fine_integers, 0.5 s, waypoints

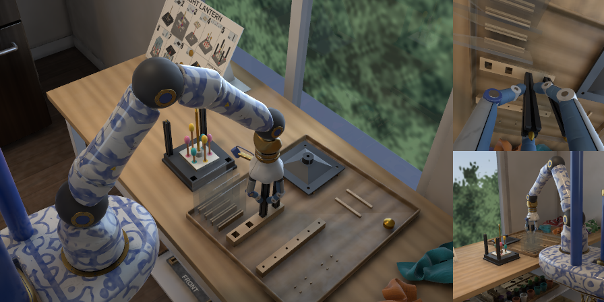R 491 -118 106, 1 0 -100, 98 -18 1, 14, tips 0 -13 147, 15 10 147, -13 7 146. Base. Camera -152 -791 1135, 45 58 -68, 79 -61 0
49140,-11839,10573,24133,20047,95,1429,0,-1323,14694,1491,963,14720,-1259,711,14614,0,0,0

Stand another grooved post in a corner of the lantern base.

49501,-10054,15988,24133,20041,90,54,0,-641,14391,599,200,14247,-507,411,14263,1,6,0
